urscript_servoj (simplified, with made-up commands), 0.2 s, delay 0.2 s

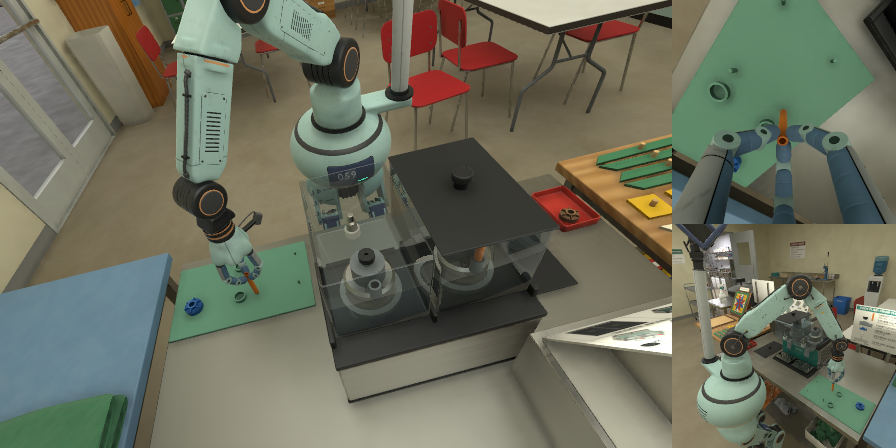R joints 41 41 103 11 31 -62, 351 -334 812, 0 0 -100, 98 21 0, 8, tips 0 -14 145, 10 6 144, -10 5 144. Torso joints 269. Base. Camera 868 -132 1418, -71 5 -70, 21 97 -15
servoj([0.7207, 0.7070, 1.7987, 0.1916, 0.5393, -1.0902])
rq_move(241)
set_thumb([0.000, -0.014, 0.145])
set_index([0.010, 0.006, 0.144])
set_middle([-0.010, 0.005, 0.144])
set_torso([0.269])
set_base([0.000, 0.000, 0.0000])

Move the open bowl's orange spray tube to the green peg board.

servoj([0.7200, 0.7160, 1.7971, 0.1938, 0.5319, -1.0921])
rq_move(255)
set_thumb([0.000, -0.010, 0.143])
set_index([0.005, 0.002, 0.142])
set_middle([-0.005, 0.002, 0.142])
set_base([0.000, 0.000, -0.0002])
